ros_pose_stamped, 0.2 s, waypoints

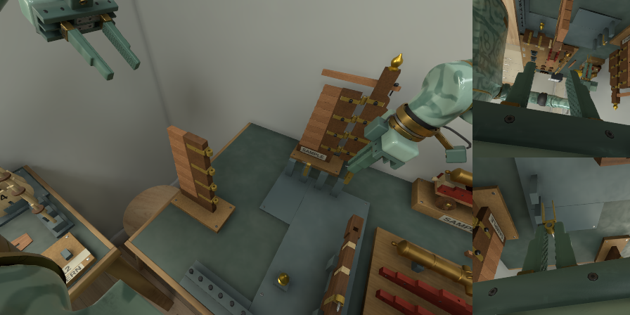R 580 -49 150, -1 31 -95, -100 -7 -1, 10. L 386 371 357, -5 -70 -71, 100 -7 0, 40. Base. Camera 181 39 486, 62 34 -71, 48 -88 0
right_pose: {position: {x: 0.5802, y: -0.0490, z: 0.1499}, orientation: {x: -0.722, y: 0.673, z: 0.113, w: 0.112}}
right_gripper: {position: 0.0104}
left_pose: {position: {x: 0.3862, y: 0.3705, z: 0.3574}, orientation: {x: 0.676, y: 0.632, z: -0.276, w: 0.258}}
left_gripper: {position: 0.0397}
base: {forward: 0.0000, left: 0.0000, turn_left: 0.000}

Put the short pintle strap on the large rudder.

right_pose: {position: {x: 0.5081, y: -0.0602, z: 0.1576}, orientation: {x: -0.865, y: 0.476, z: 0.137, w: 0.075}}
right_gripper: {position: 0.0004}
left_pose: {position: {x: 0.3864, y: 0.3709, z: 0.3578}, orientation: {x: 0.673, y: 0.633, z: -0.276, w: 0.265}}
base: {forward: 0.0000, left: 0.0001, turn_left: 0.001}
